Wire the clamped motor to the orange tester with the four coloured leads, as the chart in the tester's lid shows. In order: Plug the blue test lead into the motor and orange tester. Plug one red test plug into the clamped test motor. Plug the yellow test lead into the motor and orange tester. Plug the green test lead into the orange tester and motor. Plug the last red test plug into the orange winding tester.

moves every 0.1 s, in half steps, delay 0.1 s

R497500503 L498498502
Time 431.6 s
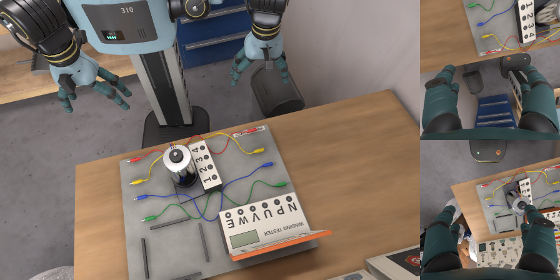C562 R429616338500600500600500502112t519434631i519566631m481566631r481434631e370576385 L524629364500600500400500498112t519566631i519434631m481434631r481566631e541589437

B501504504
B504513515
R502498502 B507526529
B509538542
B510547552
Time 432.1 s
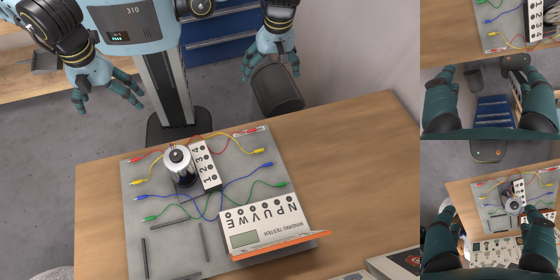C562 R445616336500600501600500510112t519434631i519566631m481566631r481434631e386576379 L539629369501600500400501491112t519566631i519434631m481434631r481566631e552589444

B511552557
B512552557
L493496506 B511548552
B509539543
B507528531
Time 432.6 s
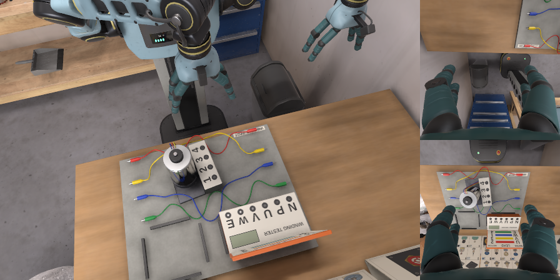C562 R496616340499600500596501529112t519434631i519566631m481566631r481434631e425575370 L581630390499600500404499472112t519566631i519434631m481434631r481566631e577589465

B504515517
hold
hold
R492500502
hold
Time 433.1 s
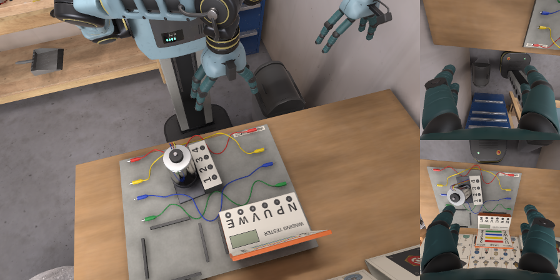C562 R501616341500600500595500532112t519434631i519566631m481566631r481434631e431575369 L584629393500600500405500469112t519566631i519434631m481434631r481566631e580588468

hold
hold
hold
hold
hold
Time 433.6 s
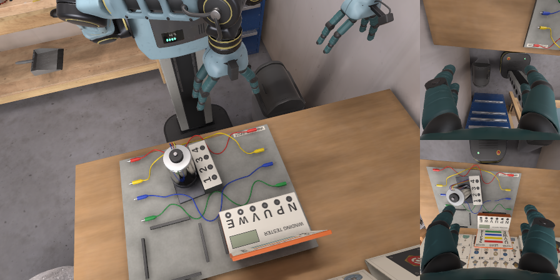C562 R502616341499600500595501532112t519434631i519566631m481566631r481434631e432576369 L586629393500600500405500469112t519566631i519434631m481434631r481566631e580589469

hold
L500500502
hold
hold
hold
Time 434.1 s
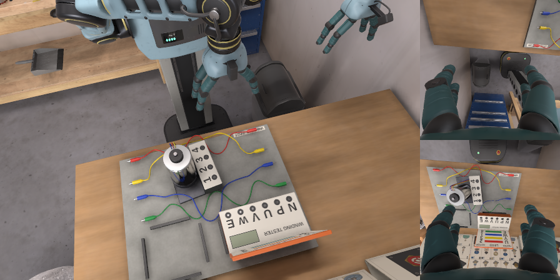C562 R502616341499600500595501532112t519434631i519566631m481566631r481434631e432576369 L586629393500600500405500469112t519566631i519434631m481434631r481566631e580589468

hold
hold
hold
hold
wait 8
L497498503500478500500t500493500i500507500m500507500r500493500
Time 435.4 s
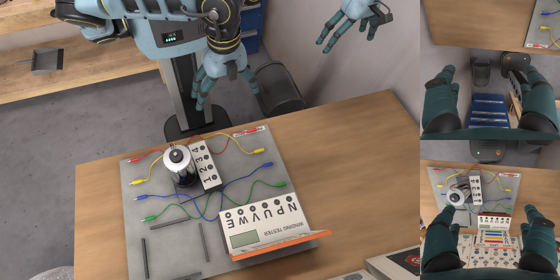C562 R502616341499600500595500532112t519434631i519566631m481566631r481434631e432576369 L586629393500600500405500469112t519566631i519434631m481434631r481566631e580589468

L497498503500452500500t500488500i500512500m500512500r500488500
L497498503500418500500t500488500i500512500m500512500r500488500
L496498501500394500500t500489500i500511500m500511500r500489500
L496498501500376500500t500489500i500511500m500511500r500489500
L498498500500370498500t500489494i500511496m500511496r500489496
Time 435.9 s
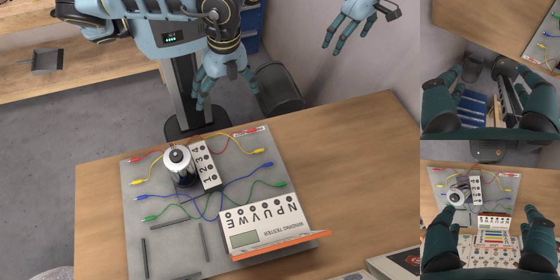C562 R502616341499600500595500532112t519434631i519566631m481566631r481434631e432576369 L586629393499600500431500427086t519551631i519448631m481448631r481552631e577584469

L498498502500368498500t500489488i500511491m500511491r500489491
L497498503500370500500t500484482i500515484m500515484r500485484
L497498503500370500500t500486486i500515484m500515484r500485484e474470496
L497498503500370500500t500490490i500512487m500512487r500488487e488486494
L498498500502368500500t500491494i500509491m500509491r500491491e501498496
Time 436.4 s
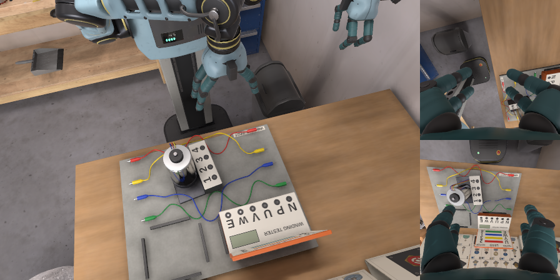C562 R502616341499600500595500532112t519434631i519566631m481566631r481434631e432576369 L585629393500600500522500402043t519528613i519469616m481469616r481531616e571577469

L498498502502368500500t500492497i500508495m500508495r500492495e503502495
R498500502 L498498502500368500500t500497498i500507497m500507497r500493497e501500496
L497500503500368500500t500497500i500503499m500503499r500497499e500498498
L496498501500368500500t500499500i500501499m500501499r500499499e499496496
L496498501500372500500t500497499i500504498m500504498r500496498e501498496
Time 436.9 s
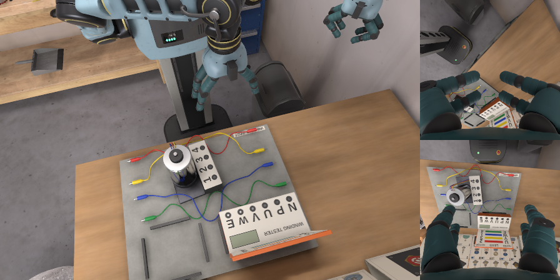C562 R502616341499600500595500532112t519434631i519566631m481566631r481434631e432575369 L586629394500600500593500464026t519520609i519478609m481478609r481522609e571576469

L496498501500390500500t500499499i500502499m500502499r500498499e501500496
L496498501500416500500t500498499i500505498m500505498r500495498e505508497
L498498502500450500500t500501501i500500501m500500501r500500501
L498498502500476500500
hold
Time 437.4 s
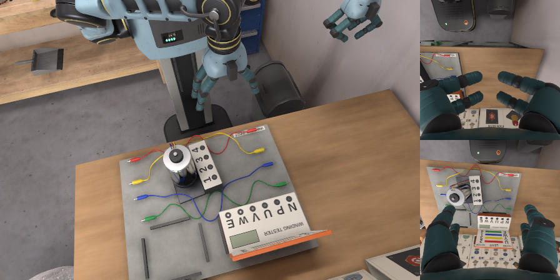C562 R502616341499600500595500532112t519434631i519566631m481566631r481434631e432576369 L586629393500600500596500528020t519518608i519482608m481482608r481518608e571577469

hold
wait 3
L495498503
hold
hold
hold
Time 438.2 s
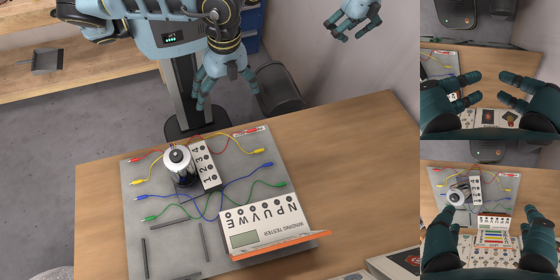C562 R502616341499600500595500532112t519434631i519566631m481566631r481434631e432576369 L585629394500600500595500531023t519520609i519481609m481481609r481519609e571577469

hold
R496502501 L497502503
R496514501e502516500 L497514503e505518497
R496532501e502534500 L497532503e505536497
R497550503e502550498 L498550500e505550497
R498562502e499556496 L498562500e503556497
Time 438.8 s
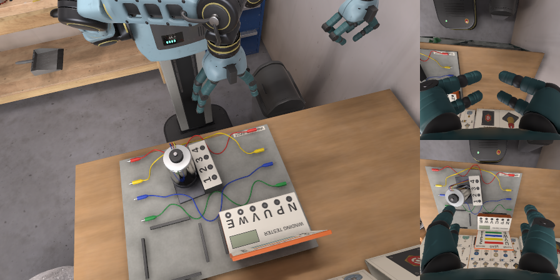C562 R502621341499600500595500532112t519434631i519566631m481566631r481434631e432580369 L585634394500600500595500531023t519520609i519481609m481481609r481519609e571582469

R497560503e500556498 L498560500e503554497
R496556501e502556498 L497554503e502554498
R496552501e502554500 L497550503e502552498
R497552503e504554499 L497550503e502552498
R497550503e504554501 L497548503e501552496
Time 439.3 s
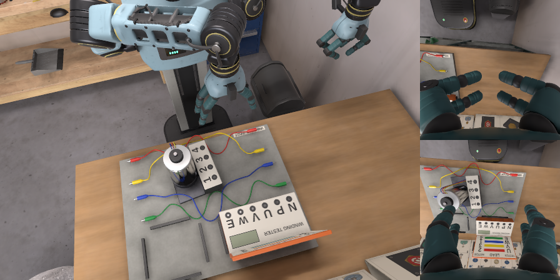C562 R502633341499600500595500531112t519434631i519566631m481566631r481434631e432592368 L585647394500600500595500531023t519520609i519481609m481481609r481519609e572593469

R497544503e505554503 L496542501e499550496
R496530501e507544505 L496530501e497542497
Re507526503
hold
hold
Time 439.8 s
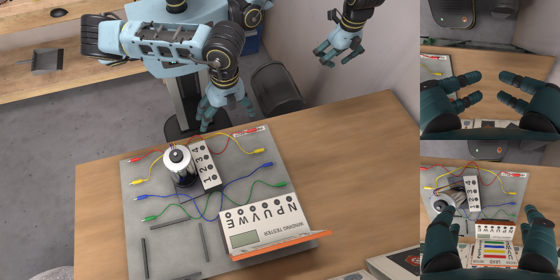C562 R502639341499600500595500532112t519434631i519566631m481566631r481434631e432599369 L585653394500600500595500531023t519520609i519481609m481481609r481519609e571601469

hold
hold
R489504498503508497500t500511500i500490500m500490500r500510500 L490508494495502507500
R478508493507516494500t500512500i500488500m500488500r500512500 L482518486491502514500
R458516485512526491500t500511500i500489500m500489500r500511500 L471534474483504524500
R439522477516534488500t500511499i500490499m500490499r500510499 L463546465478504532500
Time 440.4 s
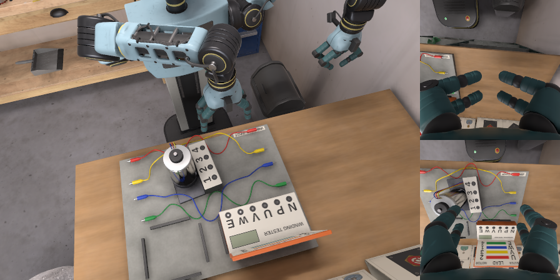C562 R499641340502600504597497524093t519446631i519555632m481555632r481445632e428599367 L583656391493600495595508530023t519520609i519481609m481481609r481519609e573604469

R426528472518540488500t500511498i500489499m500489499r500511499 L458548458473504537500
R419530467520542489500t500511493i500489496m500489496r500511496e412524465 L453546457472504537500
R416532466521542491500t500515485i500488488m500488488r500512488e415528470 L451540456470502538500
R414532464519542494500t500515483i500483482m500483482r500517482e419528477 L449536456470500540500
R414532464520542496500t500512486i500486484m500486484r500514484e423524487 L449532456470498540500
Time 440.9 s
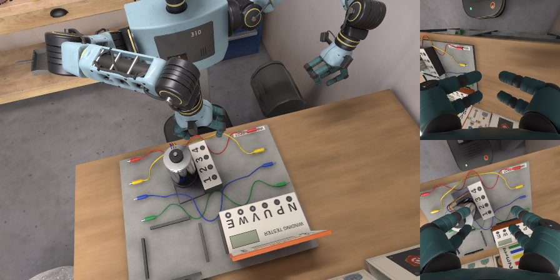C562 R483647332513598515599488493053t519468618i519537622m481537622r481463622e409603361 L573665381466591476589539523023t519520609i519481609m481481609r481519609e582616470

R412532465518542498500t500509491i500489488m500489488r500511488e425532486 L449528454470496540500
R412532465518542498500t500509496i500491493m500491493r500509493e429538485 L451524454470492540500
R412534465516540500500t500503498i500492496m500492496r500508496 L450520452470490540500
R412534465515540503500t500504499i500497498m500497498r500503498 L453514453472488537500
R412534465512540506500t500502500i500496499m500496499r500504499 L454510453472486537500
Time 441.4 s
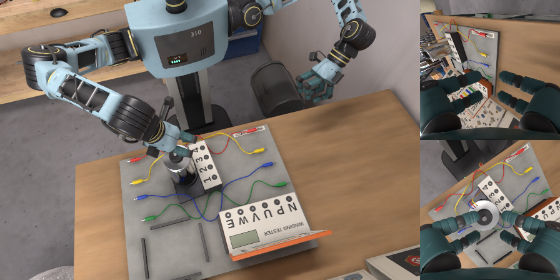C562 R465654324520595523592490461028t519478609i519522609m481522609r481478609e393610358 L563670370444571456573567515023t519520609i519481609m481481609r481519609e587630471

R412534467510540508500t500503499i500497498m500497498r500503498 L456508452473484537500
R412536467510542508500t500501500i500497500m500497500r500503500 L458506452474482539500
R412536465509542510500t500502499i500496498m500496498r500504498 L462504451476480538500
R414538462507542511500t500500501i500500501m500500501r500500501 L465502453478478538500
R420542465503540514500 L469500452479474535500
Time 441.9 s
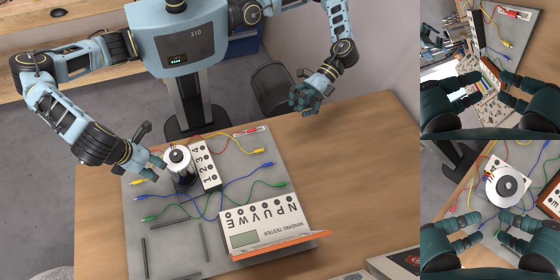C562 R447662316521595523576499435021t519481608i519518608m481518608r481482608e382616359 L554671359435544438550586509023t519520609i519481609m481481609r481519609e589638470

R429552469501540514500i500501501m500501501r500499501 L471500453481472535500
R448566477500542516500e473532500 L475502452483470535500
R467582483498542517500e479534497 L479502453488468536500
R485594489494542518500 L481504453491466535500
R494600493491542516500 L481506453493464532500
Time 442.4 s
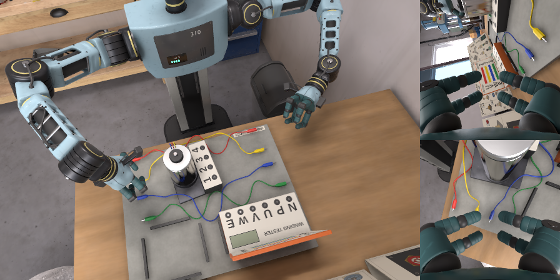C562 R436677310517597517552506415023t519480609i519519609m481519609r481481609e377622359 L549671348442520421524597507023t519520609i519481609m481481609r481519609e590646466

R497600495489542517500e494534491 L482510455497462531500
R499594494489542515500 L484514456502460528500
R499580494489542515500 L483518461508460527500
R499560494487538513500e502522491 L483520463514460524500
R499540496488532511500e501518494 L482522467519460518500
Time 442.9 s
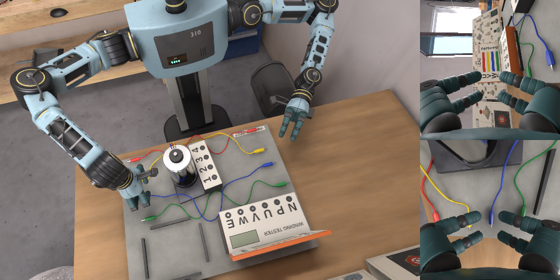C562 R436697308508600505522504403023t519480609i519519609m481519609r481481609e377628358 L546674338464511407500599512023t519520609i519481609m481481609r481519609e590658461

R500524498492522508500 L481522469526462515500
R500510500495512503500 L480520476530464507500
L482518484535468500500
R498500502 L488512492539472493500
L493504497541476491500
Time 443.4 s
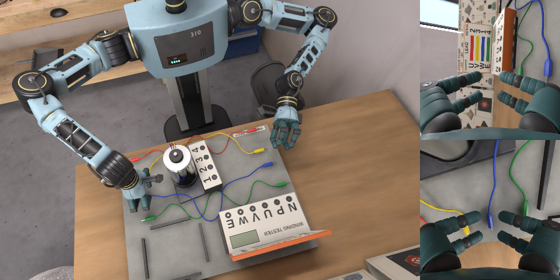C562 R436700308505600501512500401023t519480609i519519609m481519609r481481609e376629357 L543679332487530406489594532023t519520609i519481609m481481609r481519609e589664450

L500498500542480488500
L505494503544484488500
L509494504546486487500
L509496504547488491500
L506502501547490498500
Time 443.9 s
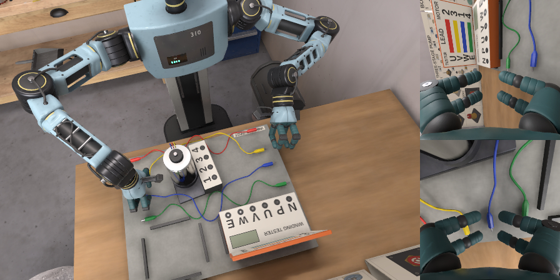C562 R436700308505600500512500401023t519480609i519519609m481519609r481481609e376629357 L545679332502560420491580559023t519520609i519481609m481481609r481519609e588663437

L500508498548492502500
L491518496546494506500
L483526496547494510500
L474534496548494512500
L470536494546492512500
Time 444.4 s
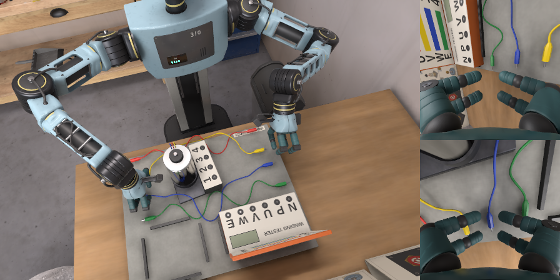C562 R436700308505600500512500401023t519480609i519519609m481519609r481481609e376629357 L543684332501584446484554583023t519520609i519481609m481481609r481519609e583663422

L466542495546492512500
L465544498545490510500
L465546500545488510500
L466544502545486508500
L469542501542484505500
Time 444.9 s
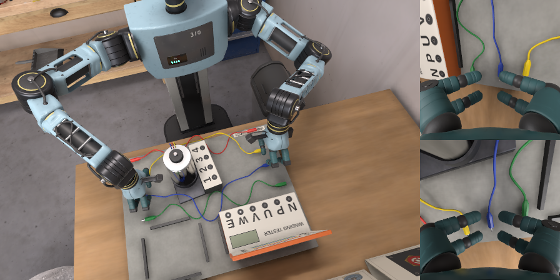C562 R436700308505600500512500401023t519480609i519519609m481519609r481481609e376629357 L536694331496597477474521594023t519520609i519481609m481481609r481519609e573664408

L473536500538484504500
L480528501529486502500
L486518503520488499500
hold
hold
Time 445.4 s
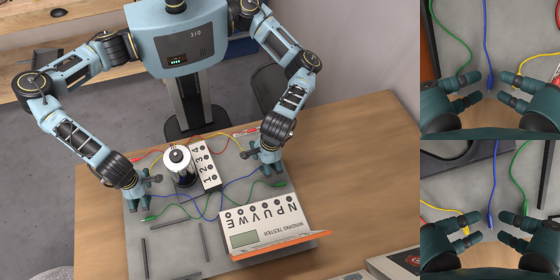C562 R436700308505600501512500401023t519480609i519519609m481519609r481481609e376629357 L531700332496600498465501594023t519520609i519481609m481481609r481519609e566664401

L500500502502500500500
hold
hold
L500498502
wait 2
R501498504 L503498503
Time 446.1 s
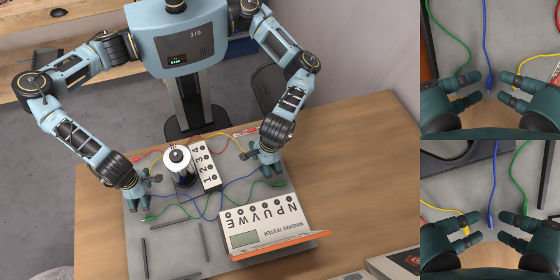C562 R436700308505600501512500401023t519480609i519519609m481519609r481481609e376629357 L531700332496600499464499593023t519520609i519481609m481481609r481519609e565664400

R501496504 L505498503
hold
R501498504
hold
hold
R502506502t500502499i500498499m500498499r500502499 L500506502498500500500t500499499i500502499m500502499r500498499
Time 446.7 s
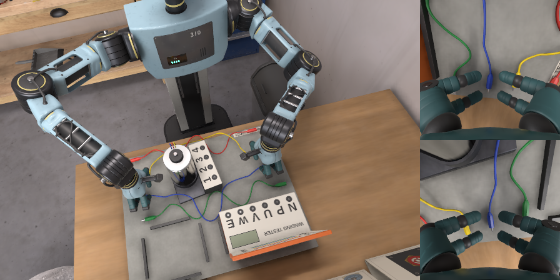C562 R436700308505600501512500401023t519480609i519519609m481519609r481481609e376629357 L532700332496600499464499593023t519520609i519481609m481481609r481519609e565664400

R504514501500498502500t500503498i500496498m500496498r500504498 L500516500498502500500t500497498i500505498m500505498r500495498
R504532501500496502500t500501499i500498499m500498499r500502499 L500532500t500499499i500502499m500502499r500498499
R505544503t500502499i500496499m500496499r500504499 L502546500t500497499i500504498m500504498r500496498
R503548503t500500501i500501501m500501501r500499501 L500548502500502500500t500500501i500499501m500499501r500501501
R500540502 L500540502
